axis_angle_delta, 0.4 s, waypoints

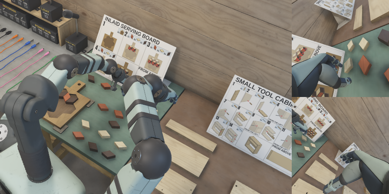R 504 -62 335, 0 0 -100, 100 0 0, 81, tips 13 -10 103, 18 89 104, 3 90 105, -11 90 102. L 658 221 62, 0 -1 -100, -85 53 0, 24, tips 13 -14 104, 13 -65 105, 6 -36 62, -9 -34 55. Base. Camera -114 -440 1145, 55 40 -73, 67 -73 10

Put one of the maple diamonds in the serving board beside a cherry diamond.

right position: 0.0 0.0 0.0; rotation: 0.79 -0.62 0.05 0.1
left position: 2.8 -3.1 0.0; rotation: -0.07 -0.32 -0.95 1.1; gripper: 2.4; thumb: 0.0 0.0 0.0; index: 0.0 0.0 0.0; middle: 0.0 0.0 -0.1; ring: 0.0 0.0 0.0
